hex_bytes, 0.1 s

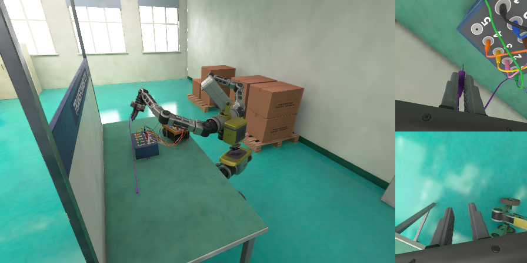R 153 597 1966, 10 98 18, 88 0 -47, 24. L -488 607 1402, -40 86 -31, 79 15 -60, 10. Base. Camera 858, 1 46 89, 100 -2 0

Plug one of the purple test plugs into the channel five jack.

800800800800800800C738C580C8BD7C07BE88AFF2800800800
